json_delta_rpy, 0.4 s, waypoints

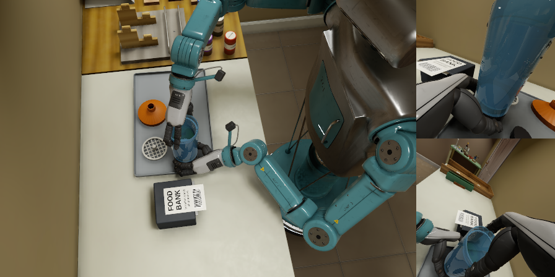R 561 33 196, -2 6 -100, 53 85 4, 84, tips 15 -6 124, 22 96 127, 4 90 125. L 557 34 32, 52 -64 -57, -78 -63 0, 67, tips 16 -7 124, 21 -88 125, 4 -89 125. Base. Camera 563 512 1119, -7 -43 -90, -99 15 0

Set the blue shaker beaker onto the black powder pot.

{"right": {"position": {"x": 2.0, "y": -2.4, "z": -2.3}, "rotation": {"roll": -0.2, "pitch": 0.0, "yaw": -45.2}, "grip": 0.72, "thumb": {"thumb_x": 3.5, "thumb_y": 45.8, "thumb_z": -1.1}, "index": {"index_x": -1.9, "index_y": -22.2, "index_z": 2.1}, "middle": {"middle_x": 0.4, "middle_y": -14.1, "middle_z": -2.0}}, "left": {"position": {"x": 0.1, "y": 0.5, "z": -2.8}, "rotation": {"roll": 0.0, "pitch": 0.4, "yaw": 0.1}, "grip": 0.54, "thumb": {"thumb_x": 2.4, "thumb_y": -44.7, "thumb_z": -10.4}, "index": {"index_x": -1.1, "index_y": 29.7, "index_z": -4.0}, "middle": {"middle_x": -0.2, "middle_y": 15.5, "middle_z": -2.0}}}
